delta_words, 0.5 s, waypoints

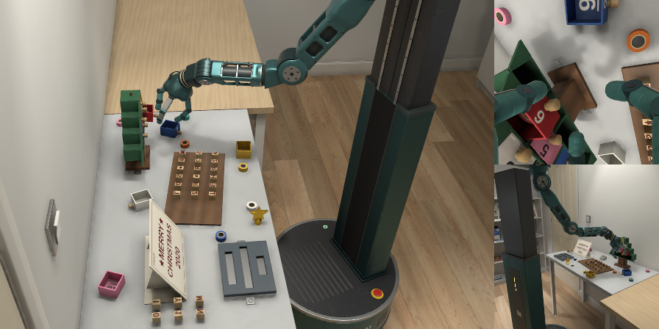R -227 1084 1527, -41 91 -5, 61 23 -76, 69, tips 0 -43 152, 37 21 153, -37 21 152. Base. Camera 1228, 3 64 76, 100 -4 0

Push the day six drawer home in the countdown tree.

R right 9 down 13 near 25 tipaway 2 ccw 5 tipleft 7 open 1t500500500i499500500m499500500 B500500500
